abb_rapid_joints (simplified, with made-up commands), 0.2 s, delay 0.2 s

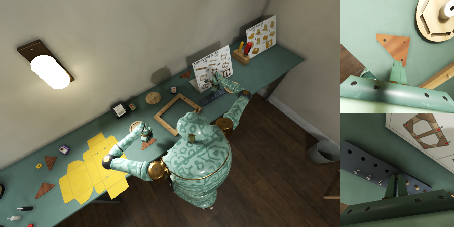R joints 87 75 -83 80 -122 96 -67, 495 -539 813, 0 0 -100, 68 -73 0, 6. L joints 98 50 -91 128 -130 107 86, 415 189 855, 0 1 -100, 68 -74 -1, 0. Torso joints 220. Base. Camera -107 198 1999, 47 -21 -86, -53 -84 -9
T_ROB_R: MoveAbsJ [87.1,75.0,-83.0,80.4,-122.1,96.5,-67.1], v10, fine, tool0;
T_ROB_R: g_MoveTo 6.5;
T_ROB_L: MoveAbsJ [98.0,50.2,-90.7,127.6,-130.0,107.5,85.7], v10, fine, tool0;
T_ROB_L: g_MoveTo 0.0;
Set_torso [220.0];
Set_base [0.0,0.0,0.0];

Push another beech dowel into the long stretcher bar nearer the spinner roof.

T_ROB_R: MoveAbsJ [91.3,70.7,-82.3,84.3,-126.1,103.2,-56.9], v300, fine, tool0;
T_ROB_R: g_MoveTo 0.0;
